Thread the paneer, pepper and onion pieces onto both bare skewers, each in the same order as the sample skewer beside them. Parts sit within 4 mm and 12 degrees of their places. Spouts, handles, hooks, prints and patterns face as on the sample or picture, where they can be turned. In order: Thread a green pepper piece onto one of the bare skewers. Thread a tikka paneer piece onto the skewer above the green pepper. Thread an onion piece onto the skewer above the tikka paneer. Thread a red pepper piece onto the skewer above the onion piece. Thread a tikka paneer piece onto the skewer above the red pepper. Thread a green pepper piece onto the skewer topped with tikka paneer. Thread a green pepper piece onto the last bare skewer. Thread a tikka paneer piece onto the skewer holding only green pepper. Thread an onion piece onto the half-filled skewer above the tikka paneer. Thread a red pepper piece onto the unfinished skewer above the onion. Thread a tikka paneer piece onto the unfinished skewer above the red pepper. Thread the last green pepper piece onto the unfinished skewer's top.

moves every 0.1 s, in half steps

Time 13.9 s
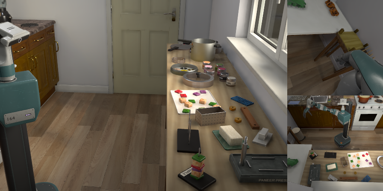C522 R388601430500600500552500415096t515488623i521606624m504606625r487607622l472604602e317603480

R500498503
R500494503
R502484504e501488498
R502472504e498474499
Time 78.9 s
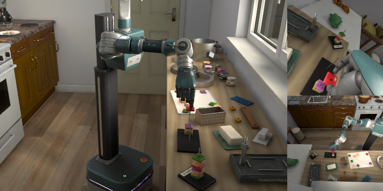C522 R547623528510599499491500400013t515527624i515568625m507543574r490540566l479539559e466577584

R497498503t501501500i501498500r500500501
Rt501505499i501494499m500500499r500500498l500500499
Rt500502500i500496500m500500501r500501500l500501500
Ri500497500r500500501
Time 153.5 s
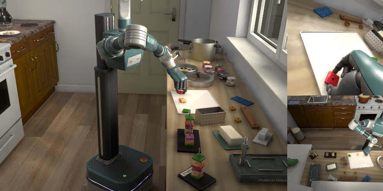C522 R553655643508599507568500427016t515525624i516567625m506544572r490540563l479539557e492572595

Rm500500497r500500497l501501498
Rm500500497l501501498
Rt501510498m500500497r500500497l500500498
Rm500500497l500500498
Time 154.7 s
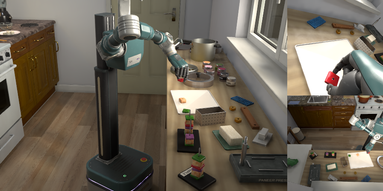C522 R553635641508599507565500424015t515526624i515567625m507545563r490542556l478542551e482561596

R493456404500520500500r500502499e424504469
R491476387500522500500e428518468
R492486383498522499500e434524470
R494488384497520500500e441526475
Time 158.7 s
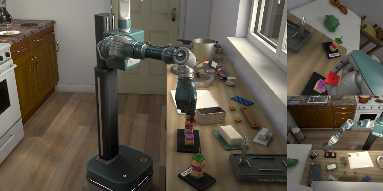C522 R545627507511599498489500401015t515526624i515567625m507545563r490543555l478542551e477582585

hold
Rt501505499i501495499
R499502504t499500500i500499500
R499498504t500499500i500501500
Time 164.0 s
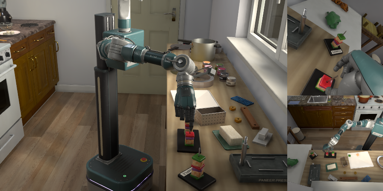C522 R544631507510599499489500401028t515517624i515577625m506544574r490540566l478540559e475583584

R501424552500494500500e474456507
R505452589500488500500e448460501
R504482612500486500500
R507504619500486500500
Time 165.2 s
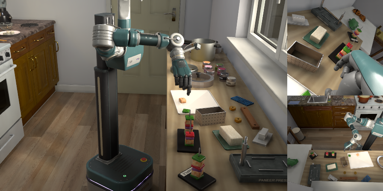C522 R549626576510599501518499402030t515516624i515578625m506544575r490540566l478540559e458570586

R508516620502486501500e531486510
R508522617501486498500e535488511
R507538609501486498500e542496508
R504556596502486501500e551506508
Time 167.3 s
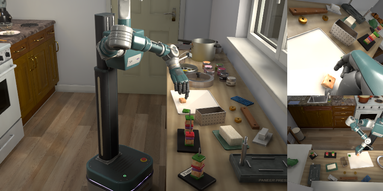C522 R552648612510599504535500406030t515516624i515578625m506544575r490540566l478540559e476571588

R499520504500498500500
R497522503
R497520503
R499514504
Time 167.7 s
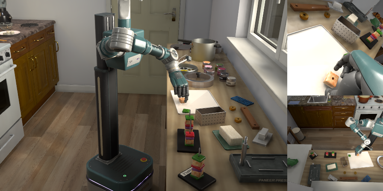C522 R551653613510599504535500406030t515516624i515578625m506544575r490540566l478540559e477574588

hold
hold
R499500502
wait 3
Rt500506500i500495500
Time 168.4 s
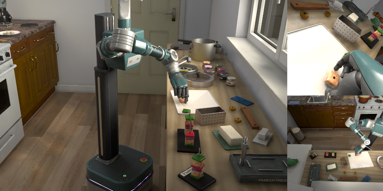C522 R551654613510599504535500406030t515516624i515578625m506544575r490540566l478540559e477575588

Rt500511500i500489500
Rt500512500i500488500
Rt500510500i500488500
Ri501491500
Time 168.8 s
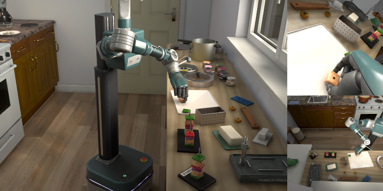C522 R551654613510599504535500406015t515526624i515568626m506544575r490540566l478540559e477575588

Rt501501499i501497499m500500499r500500499
Rt501506498i502493497m500500497r500500497l501500498
Rt501508498i501492497
Rt501511498i501491498m500500497r500500497l501500497
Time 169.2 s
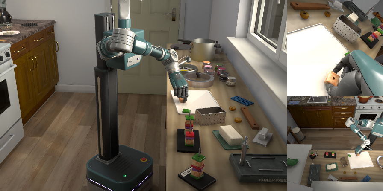C522 R551654613510599504535500406014t515525624i516566625m506544572r490540564l479540558e477575588

Rm500500497r500500497
Ri501491498m500500497r500500497l500500498
Rt500509498m500500497r500500497l500500498
hold
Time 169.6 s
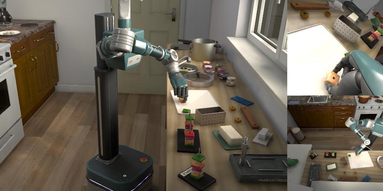C522 R551654613510599504535500406013t515527624i515566625m506544568r490540561l479540555e477575588

R500492503m500500497r500501497l500501498
R500480503
R499462502t501509498m500500497l500501498e488478506
R499444502m500500497r499501498l500501498
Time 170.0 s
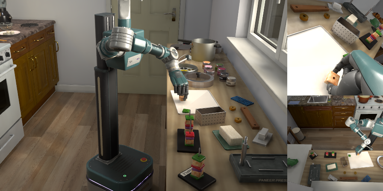C522 R551650613510599504535500406013t515527624i515566625m507544565r490541558l479541553e476572588

R499428494499502502500
R498416480499508502500
R496422451500512500500m500501499r500502499
R494448412500514500500e448496491
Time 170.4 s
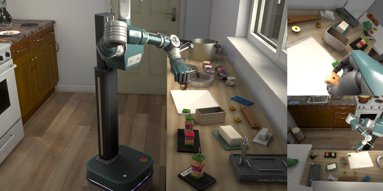C522 R551633607510599503531500405013t515527624i515566625m507544563r490542556l478542551e469567589

R492470386500514500500e448508488
R492476380498516499500
R492476380498516499500
R492478380497516500500
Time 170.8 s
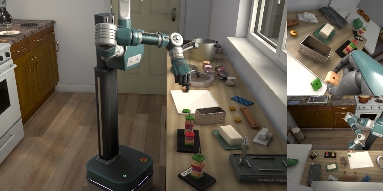C522 R549628581510599503520501402014t515527624i515566625m507545562r490543556l478542551e459569586

R492480380497516500500e484510495
R491478382498516499500e493506497
R491476382498516499500e503508497
R492478380497516500500e513510497
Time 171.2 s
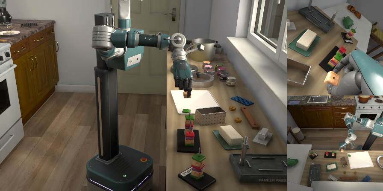C522 R547623554510599501508501400014t515527624i515566625m507545562r490543556l478542551e457571585

R493478381497514500500e525510497
R493476381498514499500e534510499
R494480387498516499500e544512503
R494486397497514500500e554516503
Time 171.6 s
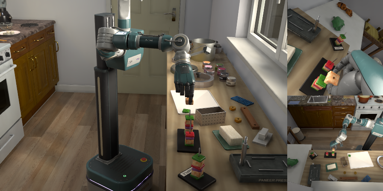C522 R545619527510599500496501400014t515527624i515566625m507545562r490543556l478542551e464573585

R495494411497512500500e559520504
R497502428498510499500e559524504
R499506448498506499500e550524505
R499508466
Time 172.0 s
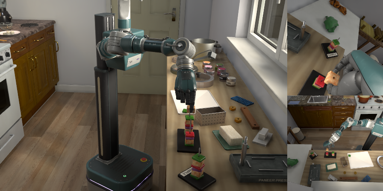C522 R544619510510599500489501401014t515527624i515566625m507545562r490543556l478542551e475577586

R500506482
hold
hold
R499498504
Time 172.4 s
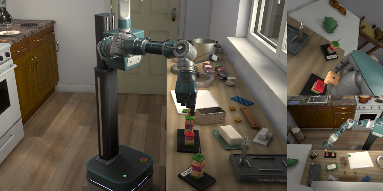C522 R544620507510599499489500401014t515527624i515566625m507545562r490543556l478542551e478579586

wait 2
R499498504
hold
R498496506
hold
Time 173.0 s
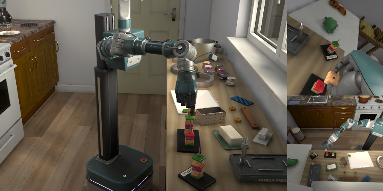C522 R544620507510599499489500401014t515527624i515566625m507545562r490543556l478542551e477579586

hold
hold
R498508506t502511497i501489497
R498516506t503513497i502487496
R497518503t502513497i502486496
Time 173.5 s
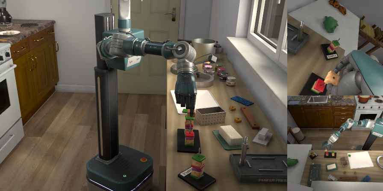C522 R544622507510599499489500401013t516527624i515566625m507545562r490543556l478542551e477579586

R499512504t501514496i502485496
R499510504i502486496
R499508504
R499508504
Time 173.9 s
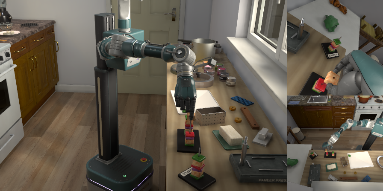C522 R544625507510599499489500401013t516527624i515566625m507545562r490543556l478542551e476581585

R499506504
R499506504
R499506504
R499508504
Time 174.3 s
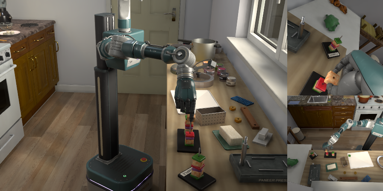C522 R544626507510599499489500401013t516527624i515566625m507545562r490543556l478542551e476581585

R497512503
R497518503
R499524504
R499530504
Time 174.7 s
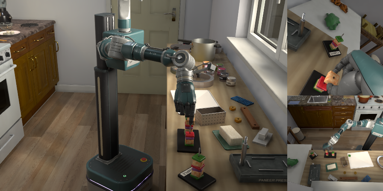C522 R544630507510599499489500401013t516527624i515566625m507545562r490543556l478542551e475583585

R499538504
R499538504
R499532504e504512498
R499524504e506508499
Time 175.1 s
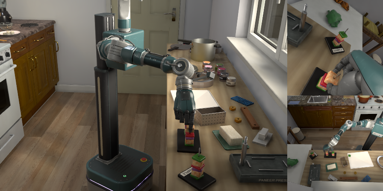C522 R544638507510599499489500401013t516527624i515566625m507545562r490543556l478542551e475586584

R499514504
R499508504
R497506503
hold
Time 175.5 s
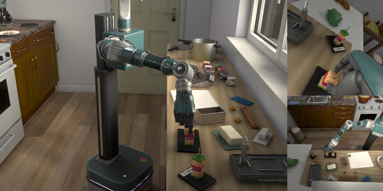C522 R544640507511599499489500401013t516528624i515566625m507545562r490543556l478542551e475586584

Rt500513497i502485496
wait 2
R499504504t500507498i501493498
R499500504t500501500i500501500
R499498504t500499500
R497496503t500499500i500501500
R497490503t500498500i500501500
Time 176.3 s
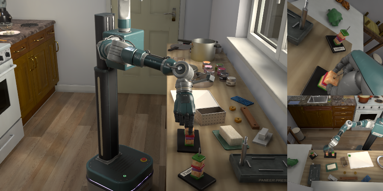C522 R544640507510599499489500401016t516525624i515568625m507545562r490543556l478542551e475586584

R499482504t500498500i500502500
R499464504t499491500i500509500m500499504r500498504l500499501
R499444507i500509500m500498507l501498505
R500424513500496500500m500499508r500498507l500499504
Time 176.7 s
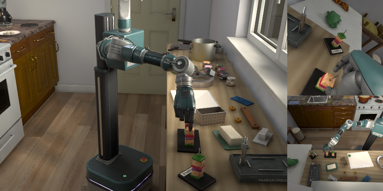C522 R544633507510599499489500401027t515518624i515575625m507544566r490541559l478540553e475584584

R503418525500490500500t500498500m500500506l500499502
R506444559500472500500m500500505r500500503l500500502e454466499
R508476592500456500500r500500502e424474492
R507500609500448500500r500500502e418492490
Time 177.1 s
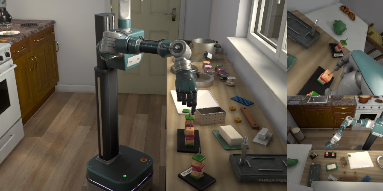C522 R546621519510599501509500400029t515516624i515578625m507543574r490541564l478540557e465576584

R510514614500446500500r500500502l500500502e429504492
R513522617500444500500
R513522617503444500500
R512522615503444500500l501500501
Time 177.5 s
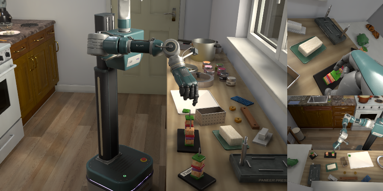C522 R548625543509599504548499412029t515516624i515578625m507543574r490541566l478540558e450578582

R512522615503444500500
R512524615502444501500e478512498
R513528614500446500500e486510499
R514544604501446498500e493516497
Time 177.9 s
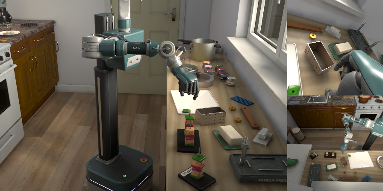C522 R551630568506600507579499439029t515516624i515578625m507543574r490541566l479540559e445581582

R511562588503448500500
R507568565503458500500
R505566545501472498500
R502552530501484498500
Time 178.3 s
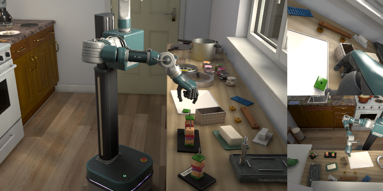C522 R553644582504599510594500466029t515516624i515578625m507543574r490541566l479540559e446586581

R500536518
R500518510500500500500
hold
hold
